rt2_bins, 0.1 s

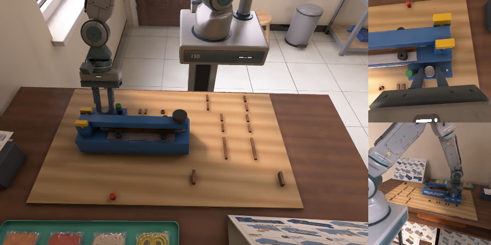R 460 -361 79, 42 -1 -91, -1 -100 0, 29. Base. Camera 978 -125 646, -63 2 -77, 0 100 3

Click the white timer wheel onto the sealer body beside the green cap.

0 128 128 128 128 128 128 158 128 128 128
